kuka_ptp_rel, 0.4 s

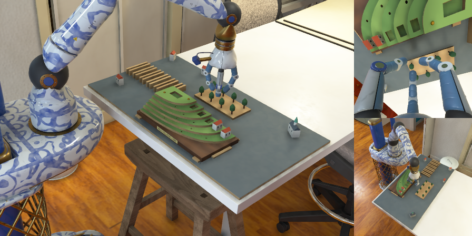R joints 29 33 -2 82 2 66 -72, 510 -256 121, -1 2 -100, 76 65 1, 30, tips 0 -23 146, 20 12 147, -20 11 147. Torso joints 583. Base. Camera -448 -1133 864, 55 62 -55, 76 -65 4

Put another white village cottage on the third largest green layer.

PTP_REL {A1 -10.36, A2 2.76, A3 -2.20, A4 -4.69, A5 1.28, A6 1.45, A7 24.51}
GRIP(29.4)
